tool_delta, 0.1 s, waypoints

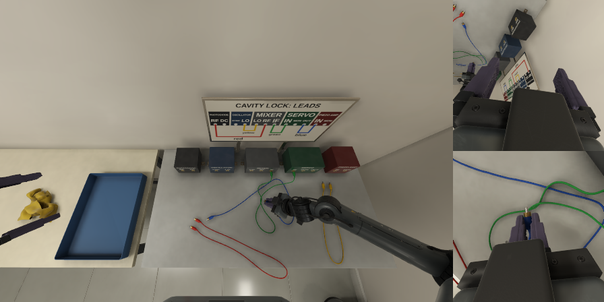R 209 787 97, -37 90 23, 52 0 85, 13. L -430 362 55, 28 79 54, -40 -42 82, 94. Base. Head 0 64. Camera 872, 0 90 44, 100 0 0

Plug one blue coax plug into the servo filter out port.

R461554480489500524487 L500500501 B500500500 E504499
